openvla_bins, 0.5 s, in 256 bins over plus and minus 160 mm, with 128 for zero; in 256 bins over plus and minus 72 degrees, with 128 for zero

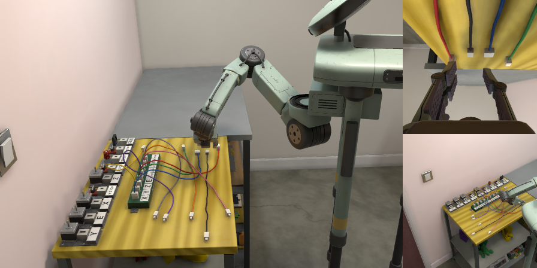R 20 32 1583, 6 26 96, -100 4 5, 47. Base. Camera 754, -5 -91 -42

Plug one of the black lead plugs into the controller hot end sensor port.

129 148 146 128 128 129 40 128 128 128
